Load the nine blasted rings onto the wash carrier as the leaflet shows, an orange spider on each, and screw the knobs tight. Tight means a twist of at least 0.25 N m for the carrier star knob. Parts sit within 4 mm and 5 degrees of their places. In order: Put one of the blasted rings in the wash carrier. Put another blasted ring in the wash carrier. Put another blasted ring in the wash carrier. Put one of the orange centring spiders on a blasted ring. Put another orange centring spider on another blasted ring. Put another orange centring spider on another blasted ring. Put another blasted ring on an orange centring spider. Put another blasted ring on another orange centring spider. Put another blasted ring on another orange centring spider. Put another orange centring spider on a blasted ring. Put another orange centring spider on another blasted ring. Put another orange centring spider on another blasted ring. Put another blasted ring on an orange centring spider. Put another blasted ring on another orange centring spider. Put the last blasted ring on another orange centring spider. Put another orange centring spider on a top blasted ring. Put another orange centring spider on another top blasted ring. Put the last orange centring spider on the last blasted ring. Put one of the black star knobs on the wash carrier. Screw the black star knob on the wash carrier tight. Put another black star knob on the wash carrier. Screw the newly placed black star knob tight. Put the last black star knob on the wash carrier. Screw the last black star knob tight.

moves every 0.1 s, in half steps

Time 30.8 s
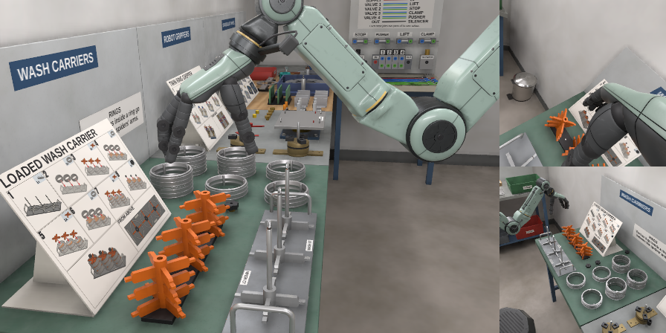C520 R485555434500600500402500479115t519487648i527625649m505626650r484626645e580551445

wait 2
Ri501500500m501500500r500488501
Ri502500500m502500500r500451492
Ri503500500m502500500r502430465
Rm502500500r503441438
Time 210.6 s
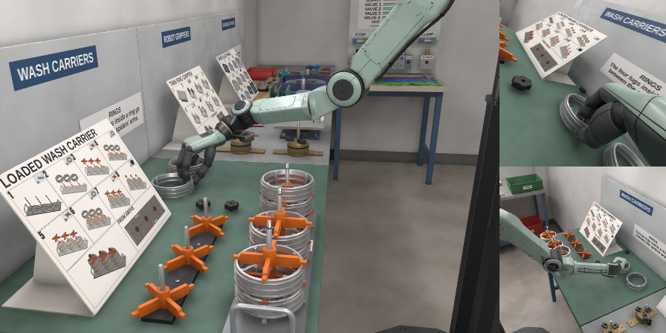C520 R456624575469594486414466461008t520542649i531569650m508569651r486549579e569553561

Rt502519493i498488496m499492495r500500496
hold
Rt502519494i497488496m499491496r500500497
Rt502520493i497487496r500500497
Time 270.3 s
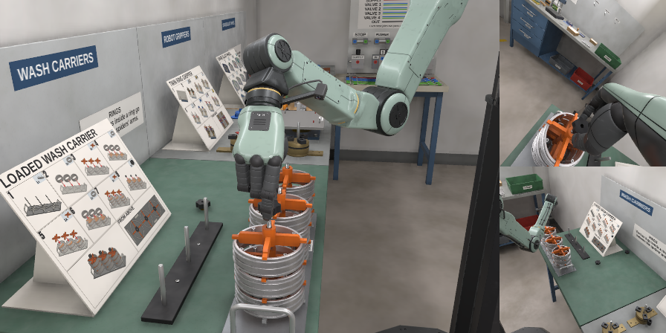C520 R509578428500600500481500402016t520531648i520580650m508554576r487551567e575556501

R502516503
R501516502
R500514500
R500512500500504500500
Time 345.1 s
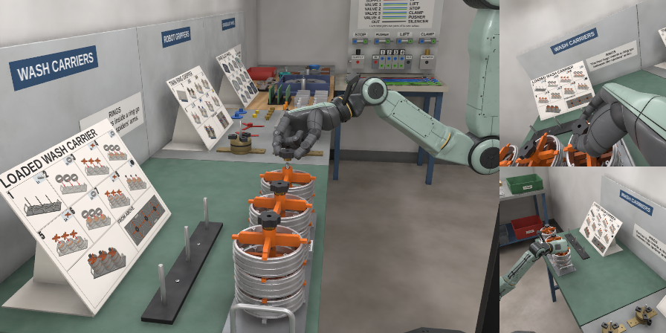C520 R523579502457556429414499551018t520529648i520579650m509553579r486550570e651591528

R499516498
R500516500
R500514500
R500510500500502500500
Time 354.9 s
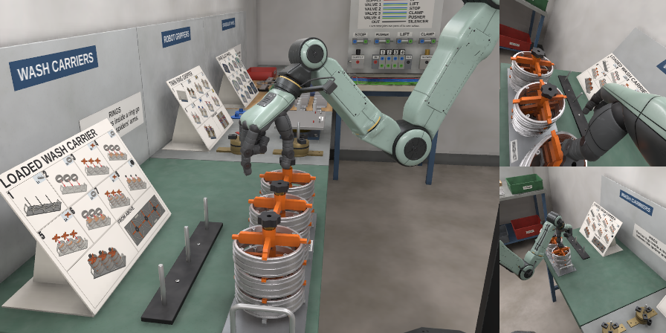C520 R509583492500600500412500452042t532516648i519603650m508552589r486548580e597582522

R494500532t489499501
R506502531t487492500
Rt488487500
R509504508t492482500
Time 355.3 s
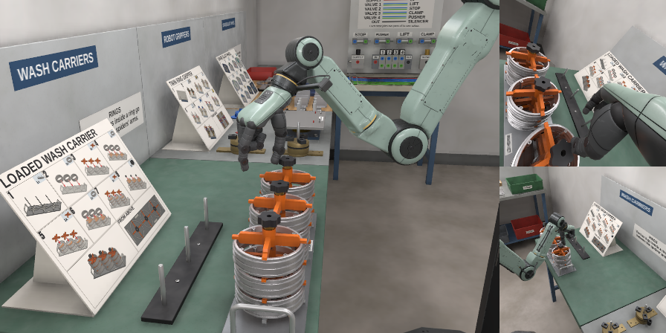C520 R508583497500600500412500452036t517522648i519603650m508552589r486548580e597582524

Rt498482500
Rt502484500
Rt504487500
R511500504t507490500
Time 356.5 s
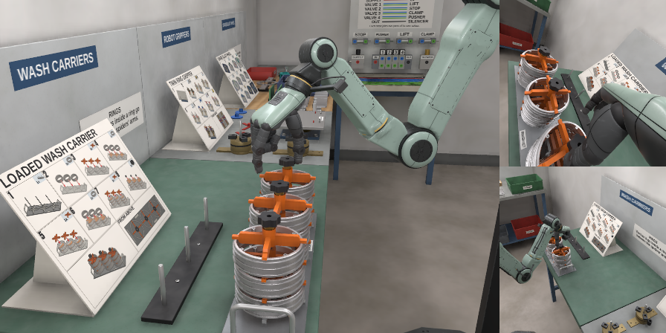C520 R516583494500600500413500451060t521498648i519603650m508552589r486548580e602584523

R479500478t502515501
R472500489t499517500
R468500501t495516500
R471500512t493511500
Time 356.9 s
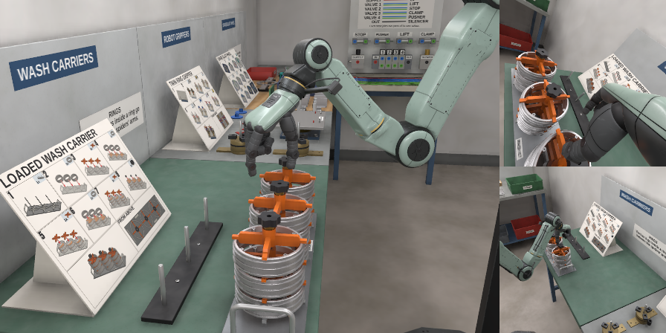C520 R511583491500600500412500452047t530511649i519603650m508552589r486548580e599582521

R476500521t491507500
R488500527t489500500
R497500530t491495500
R508502527t492490500
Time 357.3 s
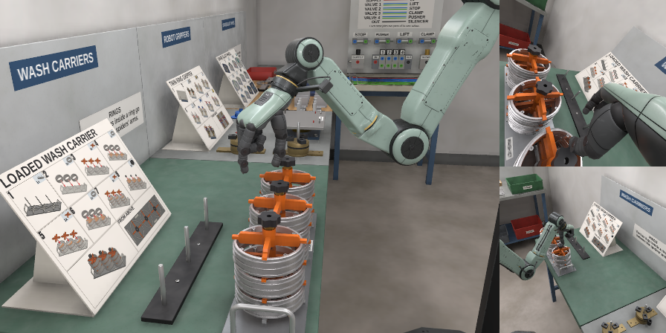C520 R508583495500600500412500452035t521523648i519603650m508552589r486548580e597581523

R516502525t495486500
R525502516t499483500
R529502506t503482500
R526502498t506484500
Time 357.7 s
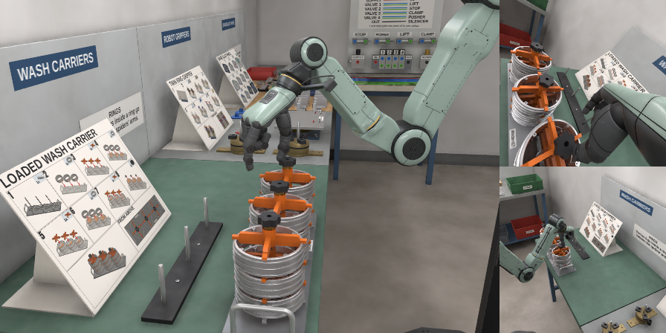C520 R512583499500600500413500451046t511512648i519603650m508552589r486548580e600583524

R523502490t509488500
R516500488t510494500
R507500490t508499501
R502500493t507503501
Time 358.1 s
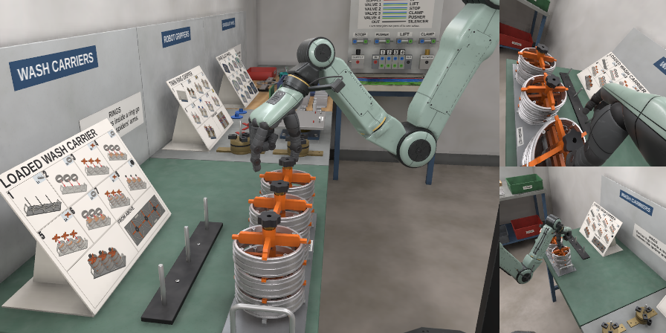C520 R515583497499600500413500451059t517500648i519603650m508552589r486548580e602584524

R503500498t505506501
R518500504t505508501
R533500508500500500500t505509501
R530498510500488500500t503508501
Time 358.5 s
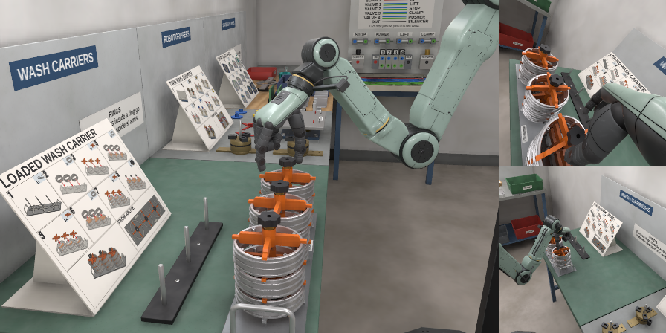C520 R519583498500600500413500451052t522506649i519603650m508552589r486548580e605585524

R518498511500476500500t498503500
R508498511499470498500t497501500
R507498510499470498500
R505498506500482500500
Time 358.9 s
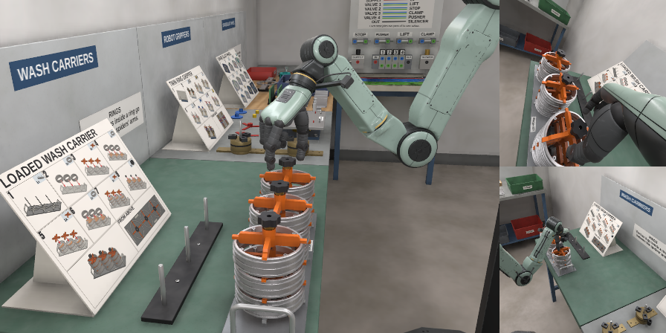C520 R522583500500600500425499434049t520509649i519603650m508552589r486548580e604585527

R503498500500494500500
hold
R500500500
hold
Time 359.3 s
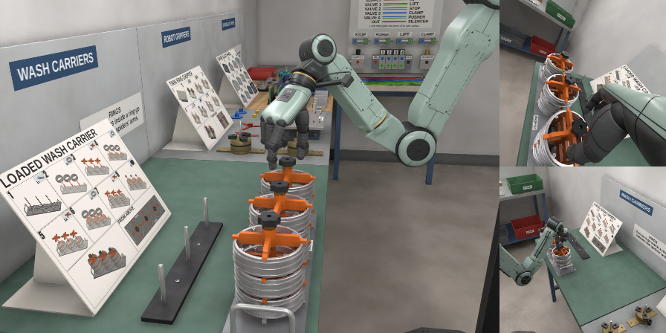C520 R522583500499600500427499432049t520509649i519603650m508552589r486548580e603585527

hold
hold
R500504500502498499500i500499500
R502506499t500504500i500496500
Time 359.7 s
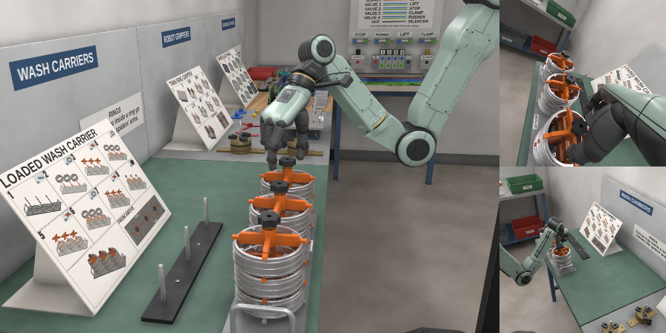C520 R522583501500600500427500431049t520509649i519603650m508552589r486548580e603584527

R502504499500498500500
R500502500500496500500t500504500i500496500
Rt500504500i500496500
Rt500504500i500495500
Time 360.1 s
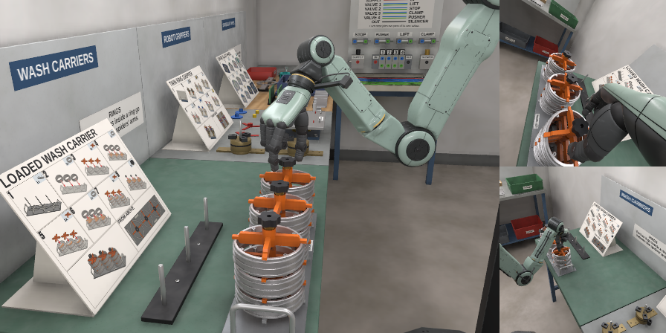C520 R522584500500600500429500430041t520514649i519597650m508552589r486548580e603584527

Rt500504500i500495500
Rt500504500i500495500
Rt500504500i500495500
Rt500504500i500495500
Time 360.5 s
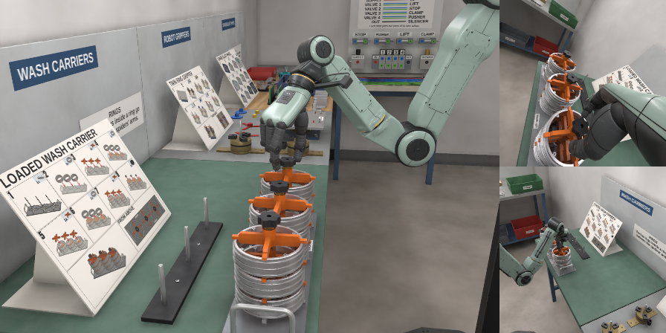C520 R522584500500600500429500430033t520519649i520591650m508552589r486548580e603584527

Rt500504500i500494500
Rt500504500i500494500
Rt500504500i500494500
Rt500504500i500494500
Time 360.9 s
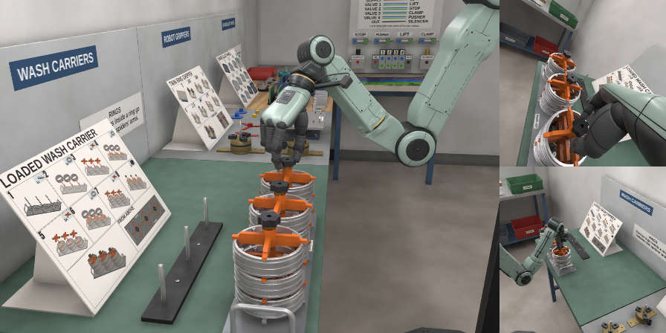C520 R522584500500600500429500430025t520524649i520584650m508552589r486548580e603584527

Rt500505500i501494500
Rt500505500i501494500
Rt500505500i500498500
Rt500505500
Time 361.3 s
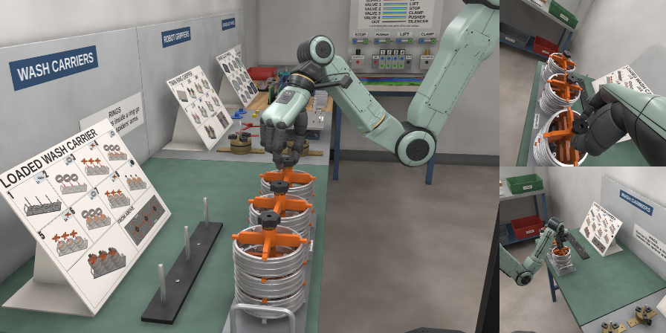C520 R522584500500600500429500430018t520529649i520581651m508552589r486548580e603584527

Rt500501499i500497499
Rt501514497i503483496m500500498r500500498
R500500500500504500500t502527492i505470490m500500496r500500496
R501500502500518500500t504537487i507461484
R501500502500538500500m500500496r500500496
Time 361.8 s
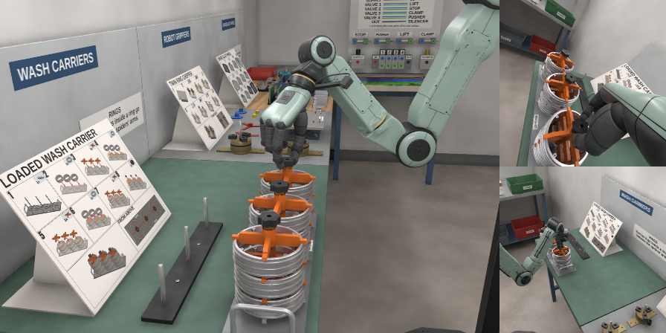C520 R522584500500600500425500434015t519531648i521578650m508552586r486548576e604585527

R501500502500560500500t504537487m500500496r500500497
R501500502500576500500m500500496r500500497
R501500502501582502500m500500496r500501497
R501500502501584502500
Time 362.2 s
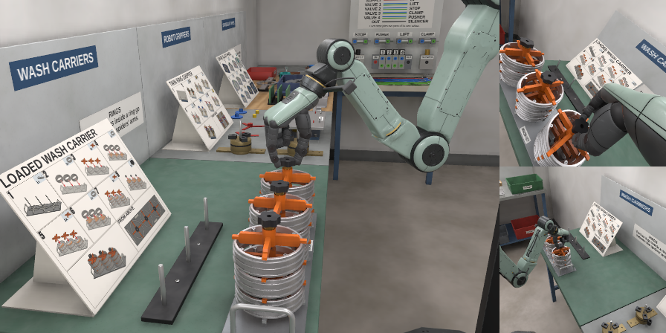C520 R522584500500600500402500481015t519531649i520578650m508552581r486549572e611587523

R501500502500584500500t505537486m500500496r500501497
R501500502502582499500
R501500502503570500500t506537486m500501497r500501497
R501498502503552500500
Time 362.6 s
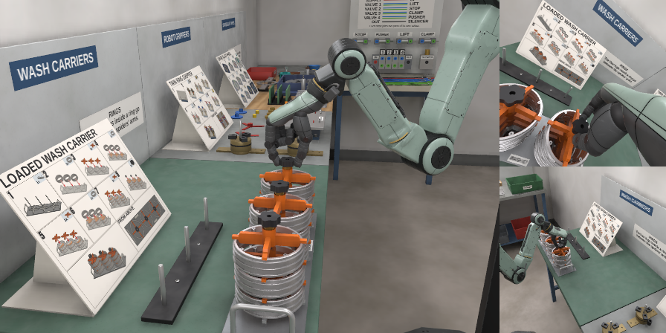C520 R522584501500600499408500540015t517531648i520578650m508553577r486550569e610586516

R501498502502528499500
Rt508537486m500501499r500502499
R501498502500502500500
hold
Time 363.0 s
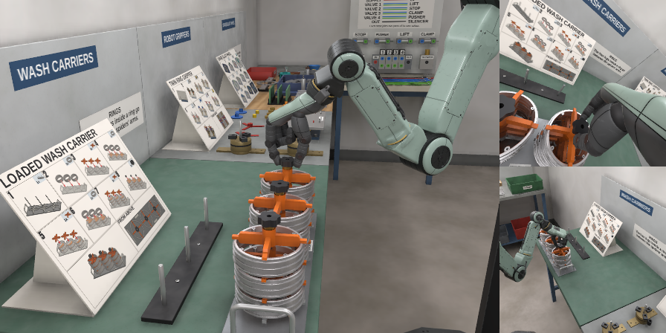C520 R522584500500600500414500551016t516531648i520578650m508554576r486552567e608585514

hold
Rt507530491i505469489
R501496502t503512498i502488497
Rt500499500i500501500
hold
R501498502
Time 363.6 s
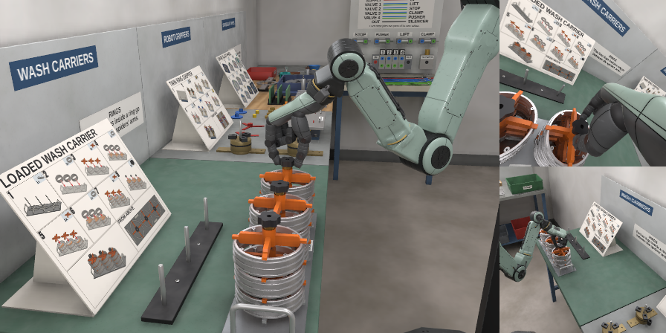C520 R522584501500600500414500552019t516529649i520581651m508554576r486552567e608585514

Rt500500499i500500499
Rt500498500i499502500
Rt501495500i499505500m500499503r500499503
Rt502497500i499504500m500499506r500498506
Rt503497500i500505499m500498509r500497508
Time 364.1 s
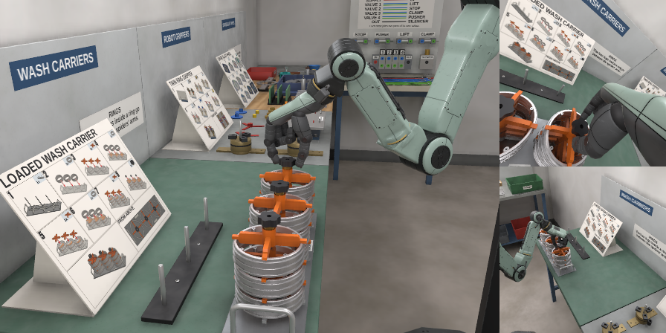C520 R522583501500600500414500551025t517525648i520585650m508553579r486551570e608585514

Rt502497500i500504499m500499509r500498508
Ri500503500m500500503r500499506
Rm500501504
R500500500500498500500m500500503r500500502
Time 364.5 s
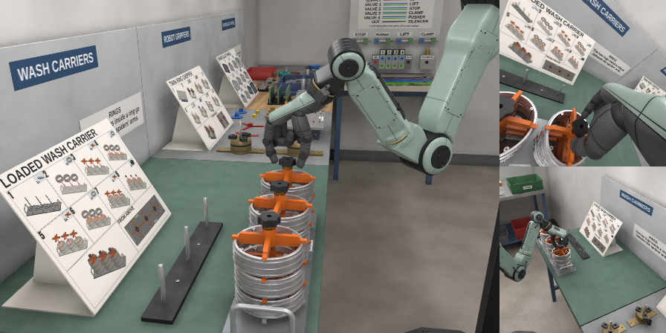C520 R522583501500600500414500551029t519523648i519589650m508552586r486549578e608585514

R500500500500494500500t501500500
R500500500500478500500
R500500500500458500500
R501500502500438500500
